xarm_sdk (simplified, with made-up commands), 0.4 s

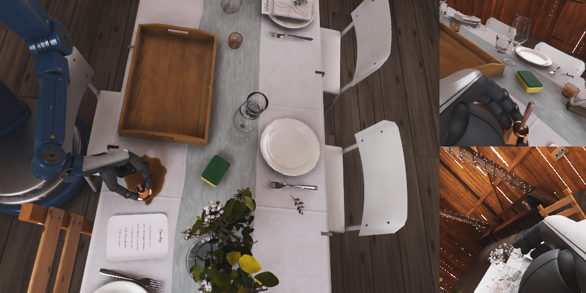R 743 -89 402, 54 82 -17, 84 -55 1, 136, tips 21 -15 175, 30 148 177, 6 149 178, -18 150 173, -40 147 146. L 672 296 56, 78 13 -61, 17 -99 0, 31, tips 21 -38 176, 34 -88 178, 9 -92 178, -15 -61 80, -31 -59 72. Camera 930 240 1101, -18 31 -93, 65 75 12
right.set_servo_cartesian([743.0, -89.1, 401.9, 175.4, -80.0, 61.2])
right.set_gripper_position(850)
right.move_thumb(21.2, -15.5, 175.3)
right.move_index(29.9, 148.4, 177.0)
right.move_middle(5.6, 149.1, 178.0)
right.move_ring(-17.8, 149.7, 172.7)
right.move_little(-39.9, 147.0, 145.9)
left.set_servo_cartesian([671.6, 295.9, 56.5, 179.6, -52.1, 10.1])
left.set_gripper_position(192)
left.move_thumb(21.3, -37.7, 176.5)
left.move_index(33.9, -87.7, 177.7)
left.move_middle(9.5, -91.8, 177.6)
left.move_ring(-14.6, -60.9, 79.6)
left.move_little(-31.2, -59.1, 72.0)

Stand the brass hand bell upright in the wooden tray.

right.set_servo_cartesian([742.9, -88.9, 402.0, 175.1, -80.0, 61.5])
left.set_servo_cartesian([665.1, 305.8, 78.3, 179.6, -52.2, 10.1])
left.set_gripper_position(101)
left.move_thumb(23.0, -57.1, 171.6)
left.move_index(32.5, -79.1, 174.9)
left.move_middle(8.9, -82.2, 173.9)
left.move_ring(-15.0, -61.3, 79.4)
left.move_little(-30.2, -58.5, 72.6)
